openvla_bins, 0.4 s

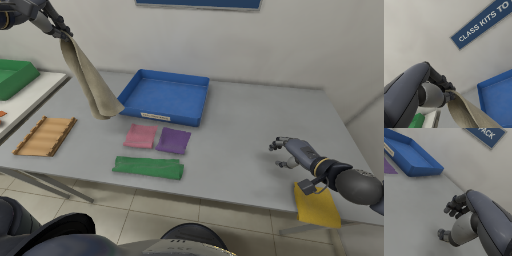R 297 97 548, -15 33 93, -19 -93 30, 36, tips 15 22 125, 21 72 125, 4 72 125, -13 73 122, -28 75 109. L -340 -250 414, 0 13 99, -1 99 -13, 0, tips 16 -40 125, 23 -53 126, 4 -51 126, -13 -46 121, -28 -49 109. Base. Head 10 52. Camera 641, 0 -61 -79

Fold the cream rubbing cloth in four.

128 128 128 128 128 128 94 128 128 128 128 128 128 128 128 128 128 128 128 128 128 128 156 129 133 127 136 138 1 128 128 128 128 128 128 128 128 128 128 128 128 128 128 128 128 128 128 128 128
